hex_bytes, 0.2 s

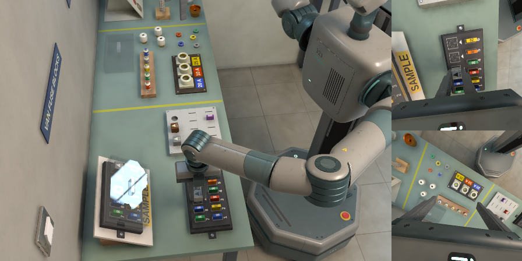R -83 875 1328, 0 100 0, 46 0 -89, 128. L 0 1113 647, 0 100 0, 99 0 11, 27. Camera 1174, 0 77 63, 100 1 0

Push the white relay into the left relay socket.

8008008008008008000008047FF84E800800800FFF
